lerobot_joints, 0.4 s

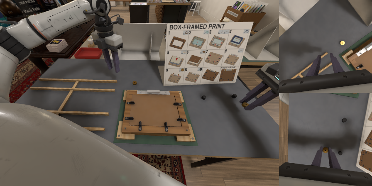R joints 101 39 -104 73 -80 86 -82, 565 -277 50, 0 0 -100, 91 41 0, 24. L joints 90 59 -78 93 -89 103 28, 480 350 93, -1 0 -100, -10 -99 0, 40. Torso joints 307. Base. Camera 139 34 422, 58 28 -77, 44 -90 0
{"right_j1.pos": 101.1, "right_j2.pos": 38.8, "right_j3.pos": -103.9, "right_j4.pos": 72.5, "right_j5.pos": -79.8, "right_j6.pos": 85.8, "right_j7.pos": -81.8, "right_grip.pos": 18, "left_j1.pos": 90.2, "left_j2.pos": 59.0, "left_j3.pos": -77.7, "left_j4.pos": 92.8, "left_j5.pos": -89.0, "left_j6.pos": 102.6, "left_j7.pos": 28.1, "left_grip.pos": 31, "t1.pos": 307.4, "forward.pos": 0.0, "left.pos": 0.0, "turn_left.pos": 0.0}

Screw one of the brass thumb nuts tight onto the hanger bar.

{"right_j1.pos": 103.2, "right_j2.pos": 34.0, "right_j3.pos": -100.5, "right_j4.pos": 76.1, "right_j5.pos": -78.7, "right_j6.pos": 89.7, "right_j7.pos": -94.7, "right_grip.pos": 7, "left_j1.pos": 90.2, "left_j2.pos": 59.0, "left_j3.pos": -77.7, "left_j4.pos": 92.7, "left_j5.pos": -89.0, "left_j6.pos": 102.6, "left_j7.pos": 28.1, "left_grip.pos": 31, "t1.pos": 307.3, "forward.pos": 0.0, "left.pos": 0.0, "turn_left.pos": 0.0}
